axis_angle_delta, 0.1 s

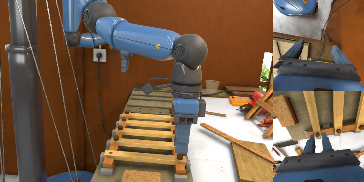R 424 -628 95, 0 0 -100, 22 98 0, 25. L 364 304 137, 0 -1 -100, 21 98 -1, 94. Base. Camera 241 -1128 349, 13 96 -24, 99 -13 4

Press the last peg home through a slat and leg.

right position: 0.7 3.3 0.7; rotation: 0.74 0.64 0.22 0.1
left position: 0.0 0.0 0.0
base: 0.0 0.0 0.0
